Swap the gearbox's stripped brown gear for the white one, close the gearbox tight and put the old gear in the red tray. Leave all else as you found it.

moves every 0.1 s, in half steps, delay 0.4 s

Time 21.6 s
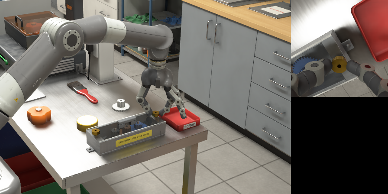C526 R517708645500600500599500512022t500476676i530598674m500521678r470598674e446617581

R500498498500396500500
R500500500500398500500
R500500500500398500500
R500498498500396500500
R500500498498398500500
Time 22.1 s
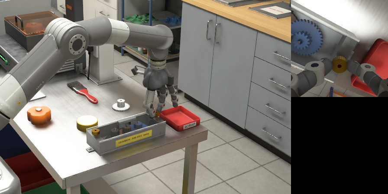C526 R517708645500600500552500585022t500476676i530595676m500521678r470595676e450617576

R500500500498400500500
R500498500500400500500
R500498500500400500500
R500500500500402500500
R500500500500402500500
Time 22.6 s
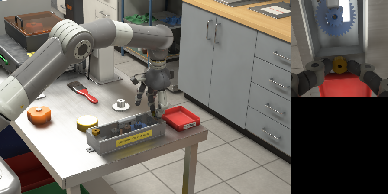C526 R517708645500600500449500586022t500476675i530595676m500522678r470595676e454617572

R500498500500424500500
R500500500500464500500
R500500500
hold
hold
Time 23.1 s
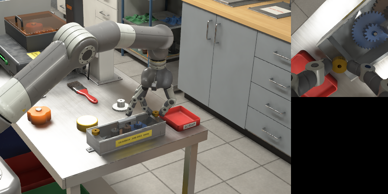C526 R517708645500600500401500510022t500476675i530595676m500522678r470595676e457618569

Rt500504499m500493498
R500498500500502500500t500499500m500499500
R500500500500506500500t500498500m500501500
R500500500500516500500t500497500m500503500
R500500500500548500500t500497500
R500500500500582500500m500502500
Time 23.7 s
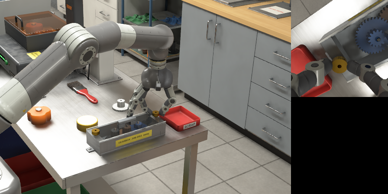C526 R517708645500600500400500502022t500476676i530595676m500522678r470595676e458619569

R500500498500596500500i500511494m500502500r500511494
R500498500500600500500t500499500i500517491r500517491
R500498500500600500500i500519489r500517490
R500500500500598500500i500516489r500516489
R500500498500600500500i500511491r500512491
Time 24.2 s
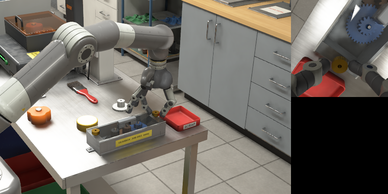C526 R517708645500600500411500546029t500472676i530595676m500525678r470595676e456618570

R500500500500602500500i500510492r500511491
R500500500500604500500e491500509
R498500500500604500500
R502500498500604500500i500501499r500502498
R500500500500602500500
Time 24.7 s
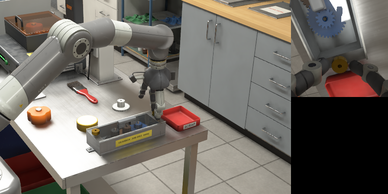C526 R517708645500600500488500599031t500472676i530619662m500526678r470619662e453617574

R500500500500602500500
R498500500500604500500i500502498
R500498500500604500500
R500500500500604500500
R500500500500604500500
